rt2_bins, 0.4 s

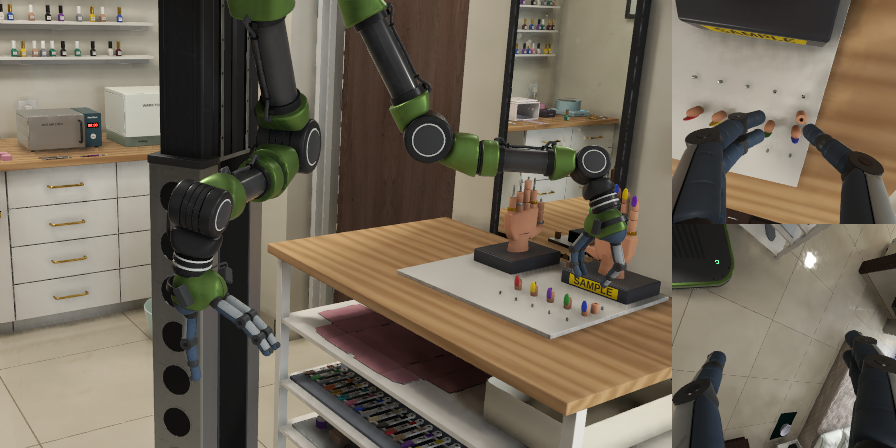R 142 -372 102, 50 0 -87, 87 0 50, 126, tips 0 -75 146, 12 74 147, -12 74 147. L 605 367 89, -12 6 -99, 88 -45 -13, 41, tips 0 29 146, 12 -28 147, -12 -29 147. Base. Camera 708 -1375 637, -36 89 -27, 92 38 4

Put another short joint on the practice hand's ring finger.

0 128 128 128 128 128 128 0 128 128 128 128 128 128 128 128 128 133 121 120 128 128 125 172 128 128 128 128 128 128 128 128 128 128 128 128
